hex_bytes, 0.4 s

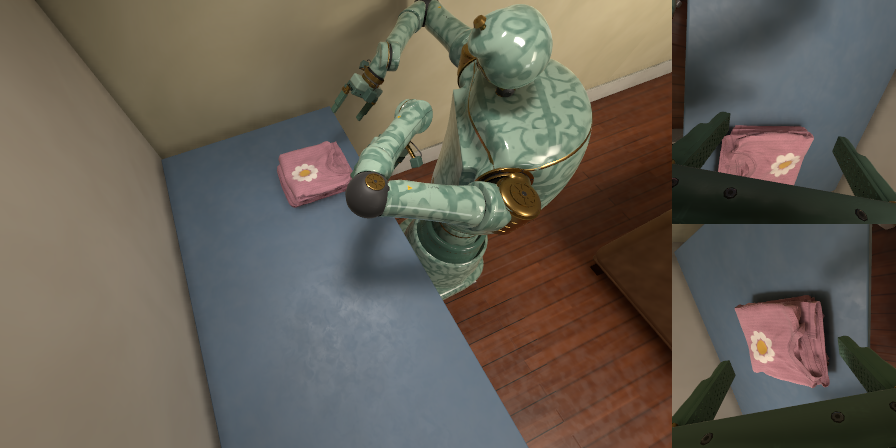R 23 773 821, -57 78 -26, 71 62 33, 110. L 84 755 551, -46 86 -21, -78 -50 -36, 110. Base. Camera 971, -2 89 46, 100 2 0

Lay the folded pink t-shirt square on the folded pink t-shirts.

done
